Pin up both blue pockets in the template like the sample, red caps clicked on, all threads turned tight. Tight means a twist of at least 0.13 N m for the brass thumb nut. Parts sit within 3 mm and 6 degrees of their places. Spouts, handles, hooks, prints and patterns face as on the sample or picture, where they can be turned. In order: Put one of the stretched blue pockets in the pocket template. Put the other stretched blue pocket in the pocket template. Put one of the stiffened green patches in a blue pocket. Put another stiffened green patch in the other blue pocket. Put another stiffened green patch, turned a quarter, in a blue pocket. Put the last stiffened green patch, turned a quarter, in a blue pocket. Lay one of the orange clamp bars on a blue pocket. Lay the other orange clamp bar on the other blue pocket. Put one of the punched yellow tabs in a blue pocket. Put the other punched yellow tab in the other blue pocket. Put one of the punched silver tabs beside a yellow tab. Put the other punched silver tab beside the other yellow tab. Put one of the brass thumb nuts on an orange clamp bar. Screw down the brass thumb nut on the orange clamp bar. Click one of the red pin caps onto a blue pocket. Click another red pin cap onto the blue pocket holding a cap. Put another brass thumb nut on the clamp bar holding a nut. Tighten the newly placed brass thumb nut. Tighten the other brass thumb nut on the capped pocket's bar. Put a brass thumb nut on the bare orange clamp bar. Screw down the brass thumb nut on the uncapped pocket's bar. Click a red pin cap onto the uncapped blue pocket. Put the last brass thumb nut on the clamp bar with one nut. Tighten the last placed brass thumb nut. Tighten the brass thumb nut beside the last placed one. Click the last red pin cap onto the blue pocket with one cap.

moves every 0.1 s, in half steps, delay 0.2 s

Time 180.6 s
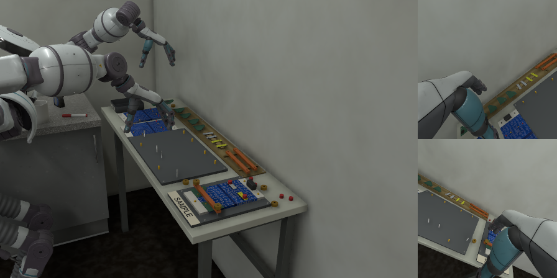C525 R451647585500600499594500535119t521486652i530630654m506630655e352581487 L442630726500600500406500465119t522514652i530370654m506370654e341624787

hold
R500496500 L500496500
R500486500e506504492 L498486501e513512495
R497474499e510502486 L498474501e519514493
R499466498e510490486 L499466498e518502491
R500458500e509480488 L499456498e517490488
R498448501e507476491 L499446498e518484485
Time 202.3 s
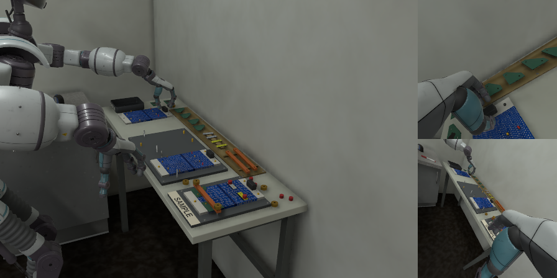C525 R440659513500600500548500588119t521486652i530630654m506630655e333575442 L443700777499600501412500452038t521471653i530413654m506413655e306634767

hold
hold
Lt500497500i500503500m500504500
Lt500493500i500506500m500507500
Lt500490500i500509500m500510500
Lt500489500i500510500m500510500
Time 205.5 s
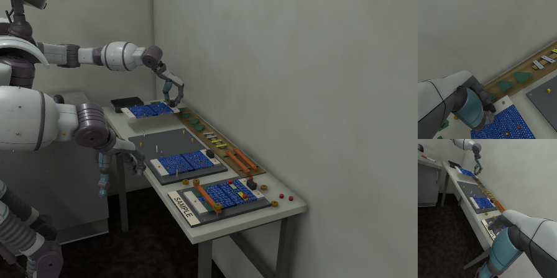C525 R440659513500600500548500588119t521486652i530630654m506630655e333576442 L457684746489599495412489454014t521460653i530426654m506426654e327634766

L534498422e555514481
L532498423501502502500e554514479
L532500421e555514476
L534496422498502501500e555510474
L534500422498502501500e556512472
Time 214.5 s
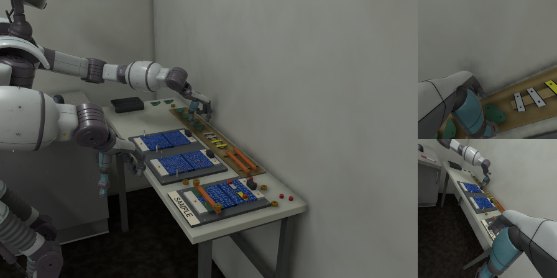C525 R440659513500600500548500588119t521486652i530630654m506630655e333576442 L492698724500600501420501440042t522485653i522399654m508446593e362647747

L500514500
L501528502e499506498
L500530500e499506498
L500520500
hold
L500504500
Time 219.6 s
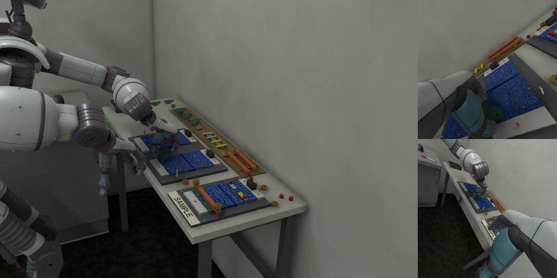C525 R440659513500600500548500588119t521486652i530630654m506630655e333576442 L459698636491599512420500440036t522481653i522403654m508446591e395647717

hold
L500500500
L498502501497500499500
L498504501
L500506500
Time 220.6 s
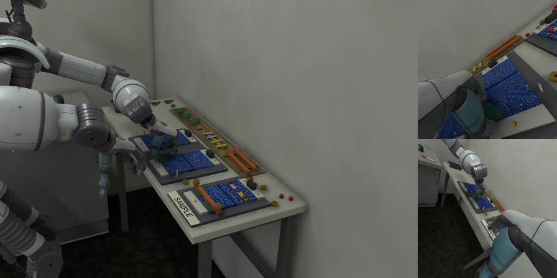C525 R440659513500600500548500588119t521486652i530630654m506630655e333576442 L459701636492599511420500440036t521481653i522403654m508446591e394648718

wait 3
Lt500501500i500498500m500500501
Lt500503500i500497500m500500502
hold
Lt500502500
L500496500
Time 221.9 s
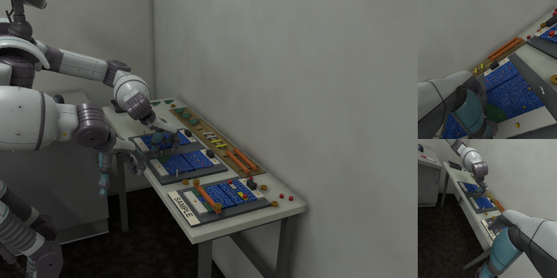C525 R440659513500600500548500588119t521486652i530630654m506630655e333576442 L458696637492599511420500441040t522484653i522400654m508446593e396642719

L510490594496500499500e449476571
L512498600497500497500e441484572
L514498601e439482566
L512502600497500499500e439484562
L514498599e438484558
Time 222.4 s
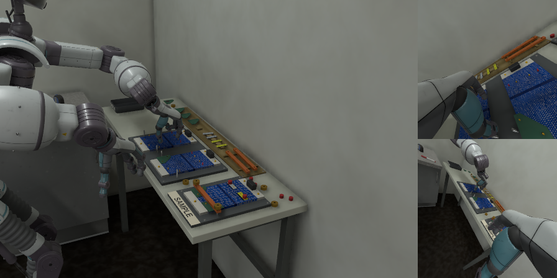C525 R440659513500600500548500588119t521486652i530630654m506630655e333576442 L461690660494599509420500440041t522484653i522400654m508446593e387629735

L511502598497500497500e436486554
L514498599
L512502600497500499500
L511500598497500499500e442488540
L511500598497500497500e443484537
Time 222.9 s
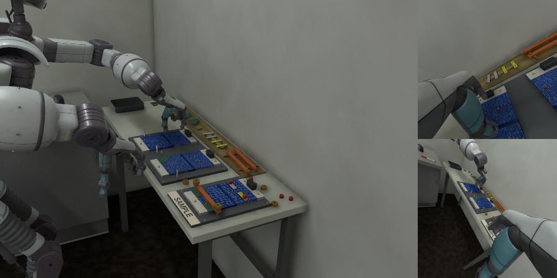C525 R440659513500600500548500588119t521486652i530630654m506630655e333576442 L464690686495600507420500440041t522484653i522400654m508446593e370625750

L511498598e446486532
L511500598499500496500e449490529
L511500598499500496500e452490526
L511502598497500497500e455492522
L514498599e458490519
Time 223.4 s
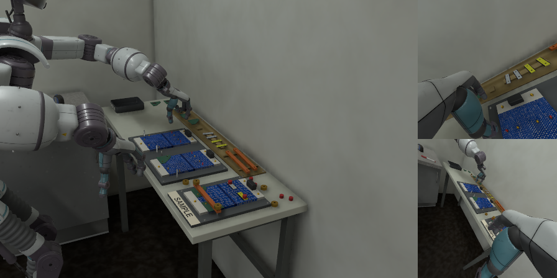C525 R440659513500600500548500588119t521486652i530630654m506630655e333576442 L467690713497600505420500440041t522484653i522400654m508446593e355621759

L511500598e463492515
L511498598497500497500e465492515
L511500598e469494513
L511500596499500496500e474494511
L510498590499498496500e479494507
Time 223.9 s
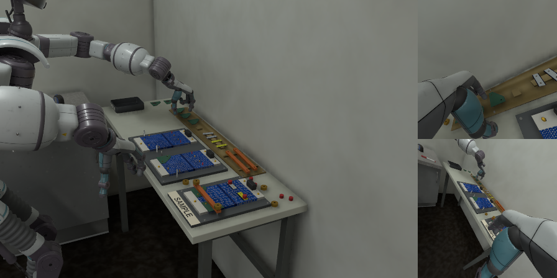C525 R440659513500600500548500588119t521486652i530630654m506630655e333576442 L470690739498600502420500441041t522484653i522400654m508446593e345619764

L509502580497498497500e485498505
L509514561e490506501
L505530543e496512499
L504534522e499512498
L500536506e501514497
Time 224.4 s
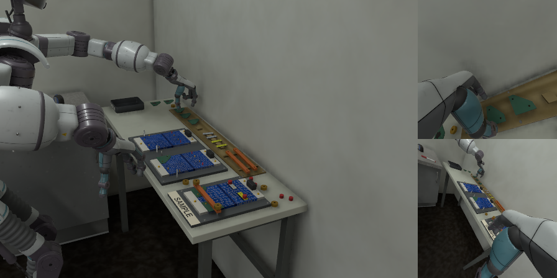C525 R440659513500600500548500588119t521486652i530630654m506630655e333576442 L472692760499600500420500440041t522484653i522400654m508446593e340618766

L500520500
hold
hold
hold
hold
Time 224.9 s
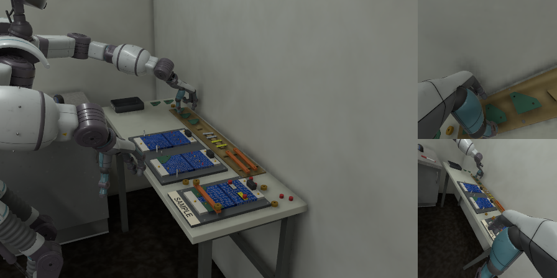C525 R440659513500600500548500588119t521486652i530630654m506630655e333576442 L473698762500600501420500440041t522484653i522400654m508446593e340621765

L500516500
L499532498
L499534498
L502522499
L502510499
hold
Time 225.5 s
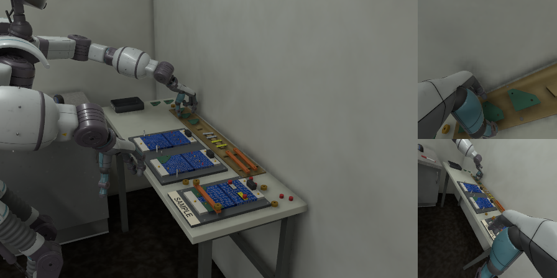C525 R440659513500600500548500588119t521486652i530630654m506630655e333576442 L472703761500600500420500440041t522484653i522400654m508446593e341623765

hold
Lt500498500i500502500
Lt500495500i500505500
Lt500499500i500501500m500500499
Lt500499500i500501500m500500501
hold
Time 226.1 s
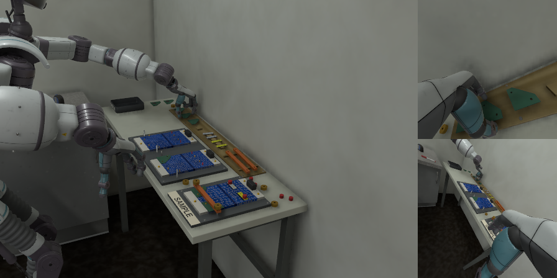C525 R440659513500600500548500588119t521486652i530630654m506630655e333576442 L473704761500600501420500440039t522483653i522402654m508446593e341624765

Li500501500m500500499
Lm500500499
Lt500499500
Li500501500
Lm500500499
L500498500
L500496500
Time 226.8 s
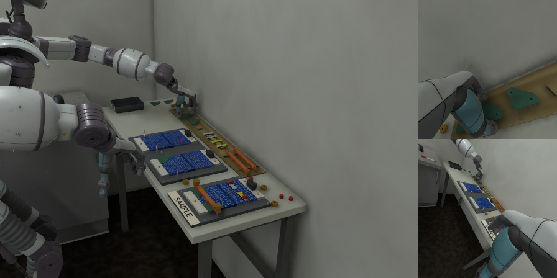C525 R440659513500600500548500588119t521486652i530630654m506630655e333576442 L473704761500600501420500440037t521482653i522403654m508446592e341624765

L500494500m500500499
L500494500
L500492500t500499500
L500490500
L500488500i500501500
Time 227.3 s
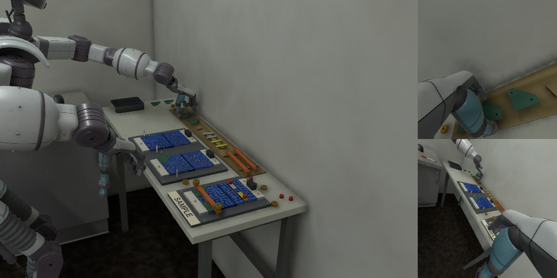C525 R440659513500600500548500588119t521486652i530630654m506630655e333576442 L473703761500600501420500440037t521482653i522403655m508446591e341623765

L500492500
L500496500
hold
hold
L499482498e497486503
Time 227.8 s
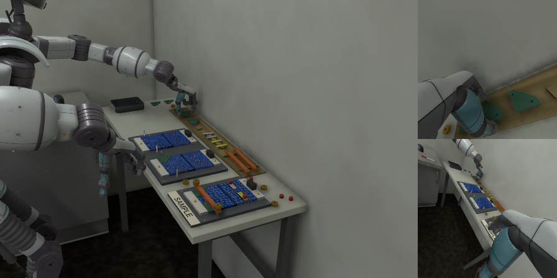C525 R440659513500600500548500588119t521486652i530630654m506630655e333576442 L473701761500600501420500440037t521482653i522403655m508446591e340623765

L495462493e494478506
L484448472e486476509
L471452449e480480509
L463466430503502503500e483488506
L456488416506502504500e491496503
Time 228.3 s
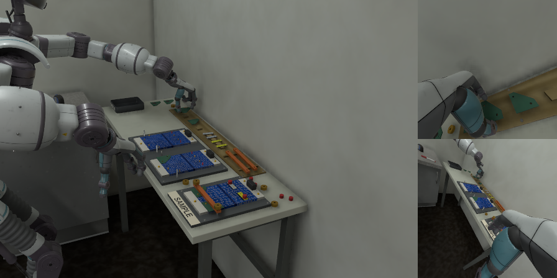C525 R440659513500600500548500588119t521486652i530630654m506630655e333576442 L471695759500600501420500440037t521482653i522403655m508446591e339619766

L452502411506500504500e496502501
L452504413504500505500e500504500
L452502413504500505500e506504498
L452502411504500505500e511506496
L454502410504500505500e515508495
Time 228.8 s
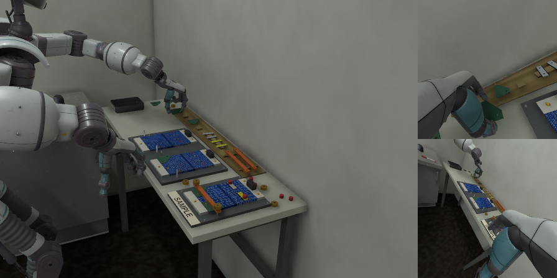C525 R440659513500600500548500588119t521486652i530630654m506630655e333576442 L460690737498600505420501441037t521482653i522403655m508446591e336618767

L454502410502500506500e522510490
L452502411502500506500e524510489
L452502411504500505500e531512487
L452502411504500505500e537512485
L454502412504500505500e543514483
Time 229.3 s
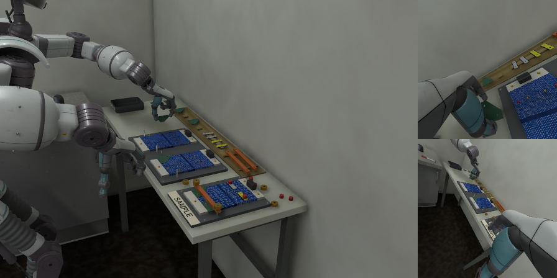C525 R440659513500600500548500588119t521486652i530630654m506630655e333576442 L447690714495600508420501440037t521482653i522403655m508446591e340620766

L459502419504500505500e544514480
L462506429504500505500e543518478
L472516444e534520482
L480534461e524524483
L491538480
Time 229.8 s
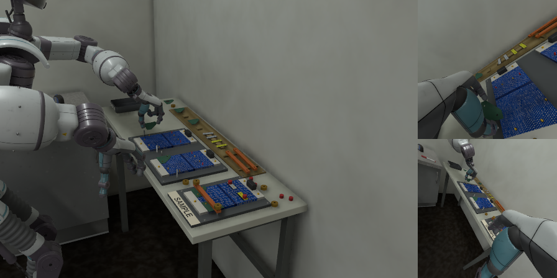C525 R440659513500600500548500588119t521486652i530630654m506630655e333576442 L435690692493599512420501440037t521482653i522403655m508446591e350624761

L496534495
L498522501
hold
hold
L499500498499500503500
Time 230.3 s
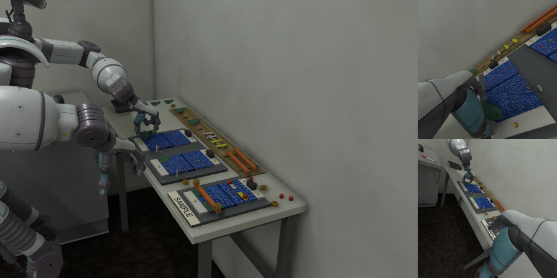C525 R440659513500600500548500588119t521486652i530630654m506630655e333576442 L432698687491599512420500440037t521482653i522403655m508446591e352629759

L499502498499498504500
L502506499
L502508499
L500510500
L500510500
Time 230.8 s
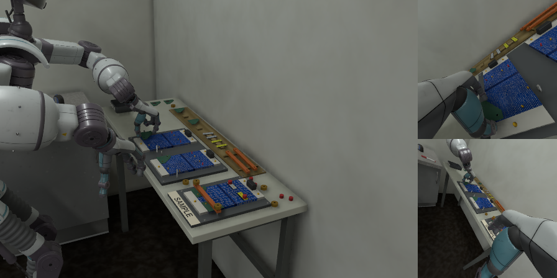C525 R440659513500600500548500588119t521486652i530630654m506630655e333576442 L432699686489599512420499440037t521482653i522403655m508446591e353630758

hold
L500502500
hold
hold
hold
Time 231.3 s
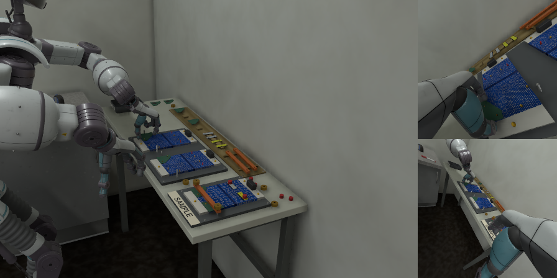C525 R440659513500600500548500588119t521486652i530630654m506630655e333576442 L433701686490599512420499440037t521482653i522403655m508446591e353631758

L500502500
hold
hold
hold
Lt500501500i500499500
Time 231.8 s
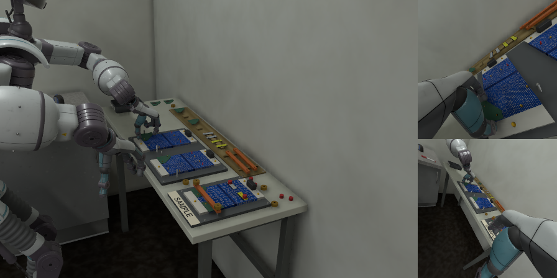C525 R440659513500600500548500588119t521486652i530630654m506630655e333576442 L433701686490599512420499440037t521482653i521403654m508446591e353631758

hold
Lt500502500i500498500
Lt500502500i500498500
L500502500i500498500
Li500498500
L500498500i500498500
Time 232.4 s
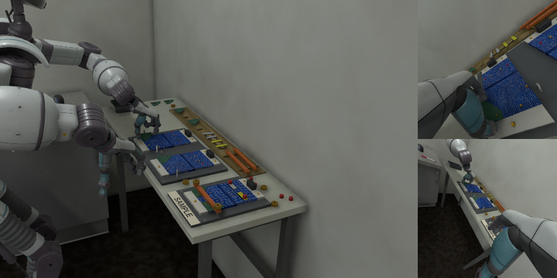C525 R440659513500600500548500588119t521486652i530630654m506630655e333576442 L432701686490599512420499440038t521483653i521403654m508446591e353631758

L501482502i500497500
L504464505i500498500e500478506
L517452517500502500500i500500501m500500501e498466511
L527450529500508500500t500501500i500499500m500500502e490462514
L524468526498518501500e477470519
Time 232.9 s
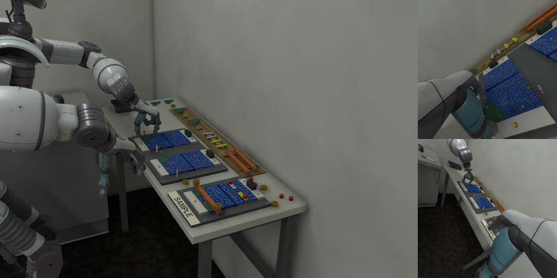C525 R440659513500600500548500588119t521486652i530630654m506630655e333576442 L433697687490599512420499440041t521484653i521400654m508446591e353629759

L515488518497528499500e463478522
L515500518497534499500e459482521
L521498524497536499500
L527500529496538501500
L531500534496538499500
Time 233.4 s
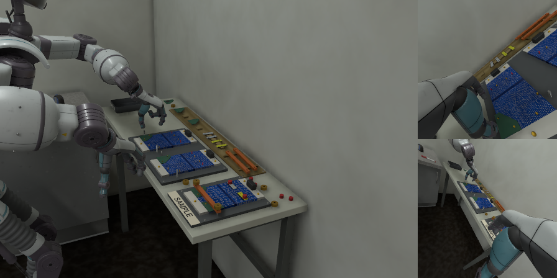C525 R440659513500600500548500588119t521486652i530630654m506630655e333576442 L438690693492599513410498456042t521485653i521399654m508446593e347621763

L534500537496536499500
L534500537496536499500e470480513
L534500537497536499500e474478511
L532500537497536499500e479482507
L532500537496536499500e483482506
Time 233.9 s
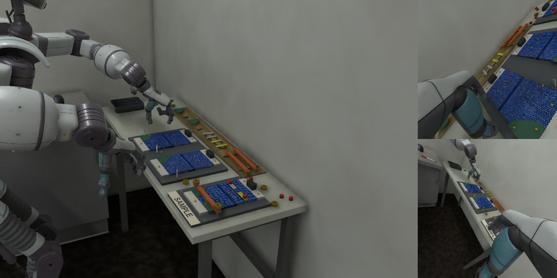C525 R440659513500600500548500588119t521486652i530630654m506630655e333576442 L446690701495599512401496489042t521485653i521399654m508446593e338616767

L532502536496536499500e489484506
L534500535496536499500e497484503
L534498537496536499500e503486501
L534498537497536499500e508486499
L532502536497536499500e514492497
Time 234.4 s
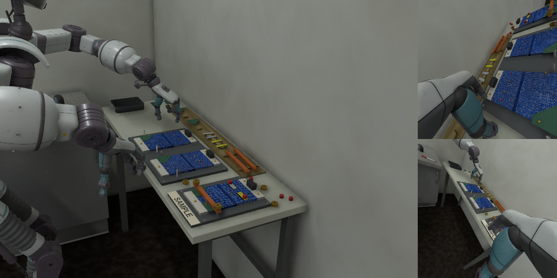C525 R440659513500600500548500588119t521486652i530630654m506630655e333576442 L455690711499599511403496523042t521485653i521399654m508446593e335612768

L534498537497536499500e520494495
L534500535496536499500
L534500535496536501500
L534500535498536501500
L534500535497536499500
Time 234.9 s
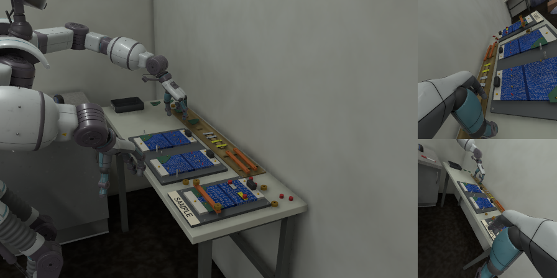C525 R440659513500600500548500588119t521486652i530630654m506630655e333576442 L464690721503600508416498554042t521485653i521399654m508446593e339610767

L534500535497536499500
L534500535498536501500e547518477
L533500533498538501500e552514473
L530500530500536500500e556514472
L523504524500536500500e554514472
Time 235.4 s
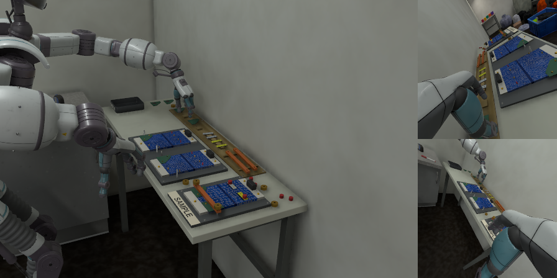C525 R440659513500600500548500588119t521486652i530630654m506630655e333576442 L473690730505600504438500579042t521485653i521399654m508446593e349616763

L517500517498532501500e544508474
L512504515498526501500e541506477
L515516518500514500500
L519532519
L515536514
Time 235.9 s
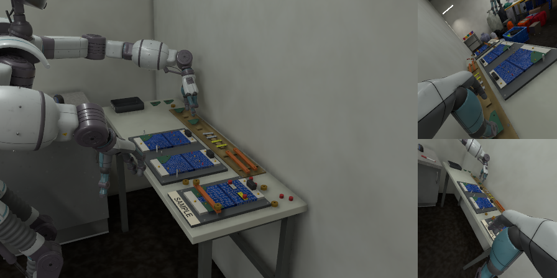C525 R440659513500600500548500588119t521486652i530630654m506630655e333576442 L479690736506600500465502594042t521485653i521399654m508446593e363619756

L506534506
L501522502
hold
hold
hold
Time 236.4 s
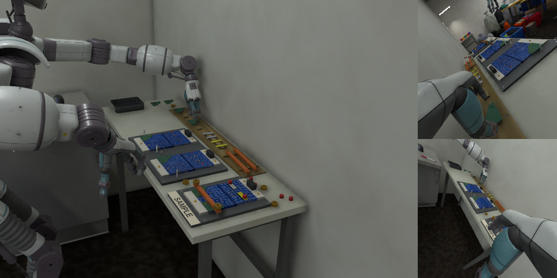C525 R440659513500600500548500588119t521486652i530630654m506630655e333576442 L482698739505600500467502594042t521485653i521399654m508446593e367624752

L498516501
L499530503
L499532503
L501520502
L500512500
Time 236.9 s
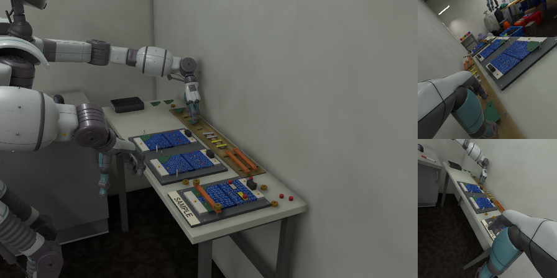C525 R440659513500600500548500588119t521486652i530630654m506630655e333576442 L482702740505600500467501594042t521485653i521399654m508446593e367626752

hold
hold
Lt500498500i500502500
Lt500495500i500505500
Li500505500
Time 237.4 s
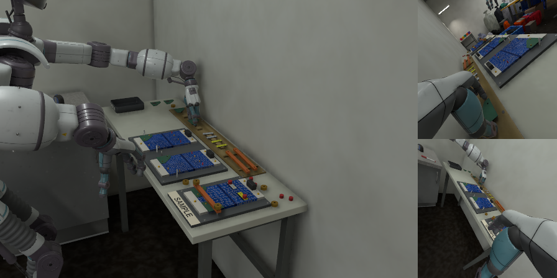C525 R440659513500600500548500588119t521486652i530630654m506630655e333576442 L482704740506600500467502594042t521485653i521399654m508446593e368627751

Lt500499500i500501500
Lt500499500i500501500m500500499
hold
Lm500500498
L500498500
Li500501500
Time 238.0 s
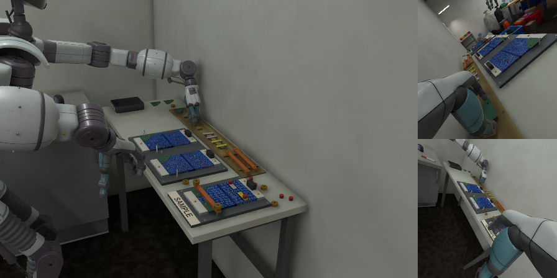C525 R440659513500600500548500588119t521486652i530630654m506630655e333576442 L482704740506600500467501594036t521481654i521403654m508446592e368627751

L500496500
L500496500
L500494500
L500492500e501488502
L500488500
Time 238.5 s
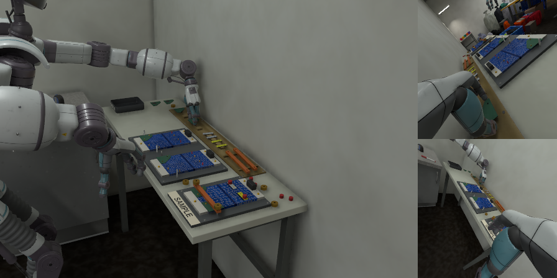C525 R440659513500600500548500588119t521486652i530630654m506630655e333576442 L482704740506600500467501594036t521481654i521403654m508446591e368627751

L500488500
L498494501
hold
hold
hold
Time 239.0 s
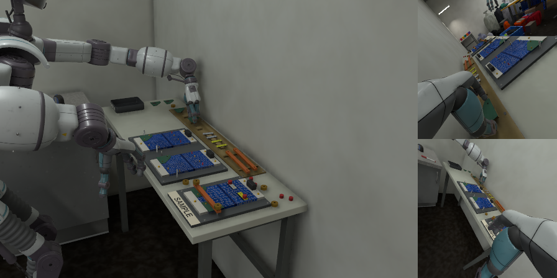C525 R440659513500600500548500588119t521486652i530630654m506630655e333576442 L482701740506600500467501594036t521481654i521403654m508446591e367625752

L501480497
L499460490
L497446467
L493452445500498500500
L496468446500486500500e477478519
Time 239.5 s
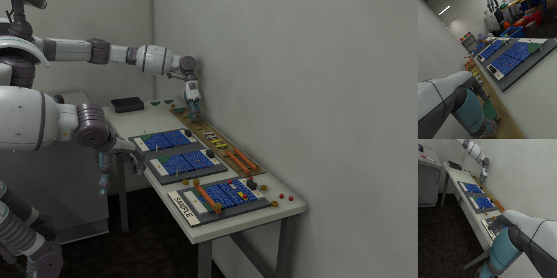C525 R440659513500600500548500588119t521486652i530630654m506630655e333576442 L482697739506600500467502594036t521481654i521403654m508446591e367623753

L497488456498472501500e471484521
L495500443496466501500e467490520
L492502416496464501500e470490517
L491500401496464501500e477482514
L491498397497464499500e487476511
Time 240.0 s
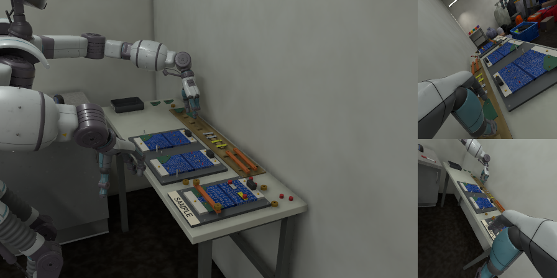C525 R440659513500600500548500588119t521486652i530630654m506630655e333576442 L481690725505600501451502587036t521481654i521403654m508446591e360618758

L489502398497464499500e496474506
L490500400496464499500e506468500
L490502400496466499500
L489502398496466501500e520492491
L491500397496464501500e524522485
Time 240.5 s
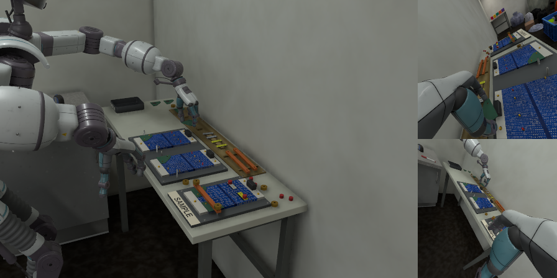C525 R440659513500600500548500588119t521486652i530630654m506630655e333576442 L478690698504600500425503566036t521481654i521403654m508446591e358611760

L491500397498464501500
L492500399497464499500
L492500399497464499500
L492500399498464501500
L491500397498464501500
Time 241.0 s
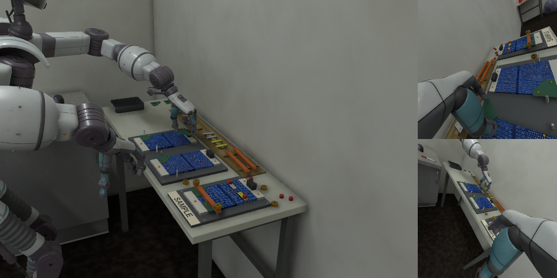C525 R440659513500600500548500588119t521486652i530630654m506630655e333576442 L476690670503600499408504539036t521481654i521403654m508446591e366614755

L491502397498464501500e563536444
L489502398498464501500e567532436
L489500398498464501500e570532427
L489500398498464501500e571534418
L489502398498466501500e572532409
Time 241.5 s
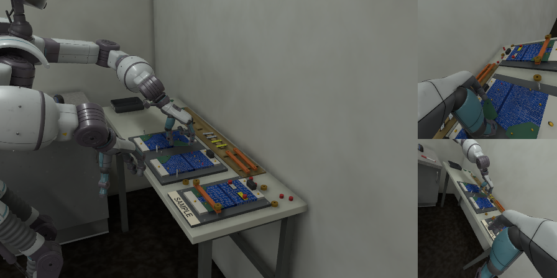C525 R440659513500600500548500588119t521486652i530630654m506630655e333576442 L474690643503600497400504506036t521481654i521403654m508446591e382625741

L491502401498466501500e569530406
L492502424500468500500
L495504451501474502500
L496516463501484502500
L497530467
